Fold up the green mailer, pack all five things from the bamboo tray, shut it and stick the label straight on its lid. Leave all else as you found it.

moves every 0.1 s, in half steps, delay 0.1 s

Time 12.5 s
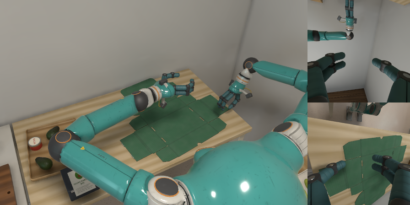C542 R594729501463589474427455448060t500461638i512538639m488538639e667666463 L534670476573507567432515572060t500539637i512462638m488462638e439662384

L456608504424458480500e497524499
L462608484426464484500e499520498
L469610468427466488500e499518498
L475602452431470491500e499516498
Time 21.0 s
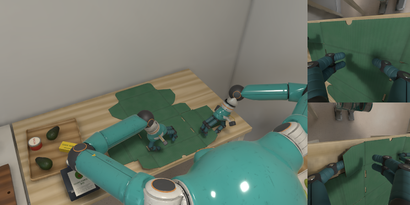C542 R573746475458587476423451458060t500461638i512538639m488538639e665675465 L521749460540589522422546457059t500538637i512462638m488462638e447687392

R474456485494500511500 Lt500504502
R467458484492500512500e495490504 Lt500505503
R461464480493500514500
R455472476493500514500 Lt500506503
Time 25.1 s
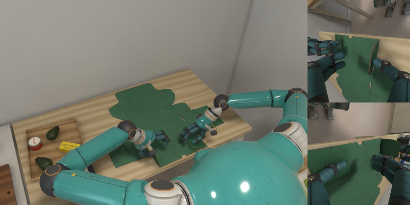C542 R547745461443575468434434464058t500463636i512538639m488538639e653686471 L513734443555578530431562463061t500540637i512462638m488462638e433681368

L547516528
L543530525
L536540522t500498500
L526546515
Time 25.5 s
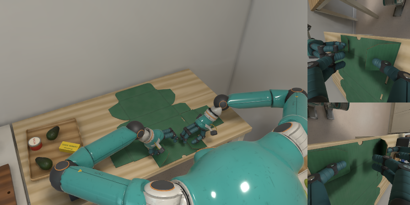C542 R547745461443575468434434464058t500463636i512538639m488538639e653686471 L524739448558575531434566465060t500539637i512462638m488462638e438688377

L517544510
L511538506
Rt500488503 L504524505
R501508502 L501512502t500503502
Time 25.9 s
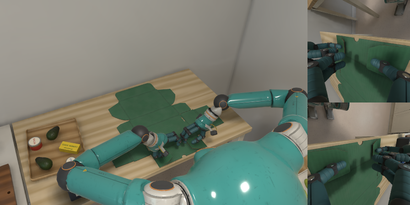C542 R547745460443575468434434464058t500463636i512538639m488538639e653686471 L526745450558575532434566465056t500535636i512462638m488462638e441692379

R508478508 L494480501t500506503
R515442515 L484442498t500507503
R520412531503500501500t500494501 L467412499503500501500t500506502
R525410544508500499500t500503500 L450410500501500508500
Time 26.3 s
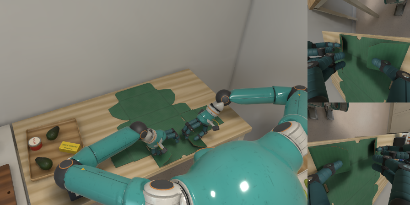C542 R549737463442575468434434464069t500452639i512538639m488538639e655683470 L524738450558575532434566464061t500539638i512462638m488462638e439690378

R529436566511500495500t500508499 L427434512501500513500t500500499e481438482
R528464590512502493500t500508499 L411464525500498515500t500498499
R527484604514502492500t500505499 L399486533501498517500t500498499
R526492606516502491500e488486507 L398490535501500517500
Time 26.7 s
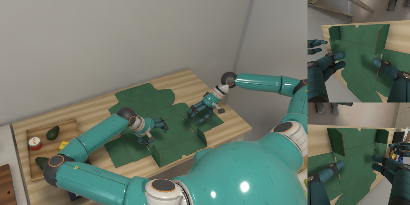C542 R556725482446581477431441458061t500460638i512538639m488538639e657674470 L504726454548581533427558465061t500540638i512462638m488462638e434676373

R521504604516502491500e478494514 L400500541501498517500
R511512606516502491500e467504519 L406512549501498517500
R497528604513500490500 L414528559499498518500
R485534602514502492500 L423534568501498517500
